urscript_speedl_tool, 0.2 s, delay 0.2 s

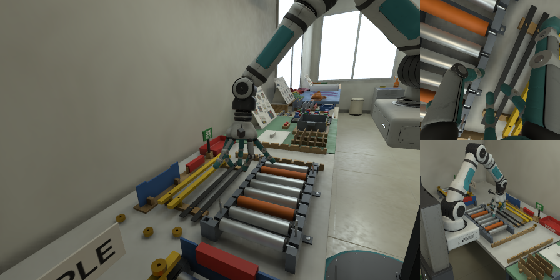R 79 311 651, -12 98 -18, -45 11 89, 44, tips 0 -30 146, 111 -36 131, 18 24 147, -17 24 146, -112 -37 130. Base. Camera 421, -2 31 95, 100 8 0

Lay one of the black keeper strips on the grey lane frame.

speedl(in_tool([0.205, 0.039, 0.066, -0.05, -0.40, -1.00]), a=5)
rq_move(183)
set_thumb([0.000, -0.005, 0.000])
set_index([0.000, 0.000, 0.000])
set_middle([0.000, 0.000, 0.000])
set_ring([0.000, 0.000, 0.000])
set_little([0.000, 0.000, 0.000])
set_base([0.000, 0.000, 0.00])
